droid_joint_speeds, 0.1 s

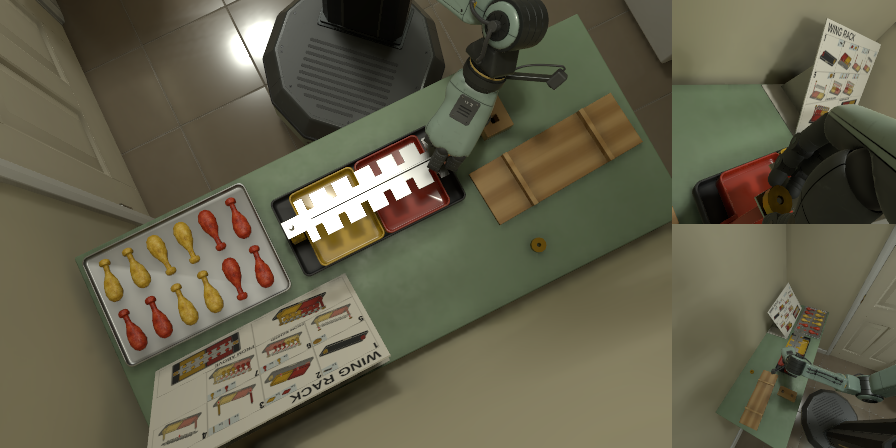R joints -55 2 112 -34 -97 59, 419 301 1014, 0 -1 -100, 98 -22 0, 25, tips 18 34 149, 31 78 151, 8 78 150, -14 51 68. Torso joints 833. Base. Camera 720 199 2028, -11 -5 -99, -31 95 -1

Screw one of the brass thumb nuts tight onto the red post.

[0.38, -0.27, 0.30, 0.77, 0.71, -1.43, 0.75, 0.001, -0.013, 0.000, 0.002, 0.014, 0.000, 0.000, 0.013, 0.000, 0.000, 0.000, 0.000, 0.000, 0.000, 0.000, 0.00]
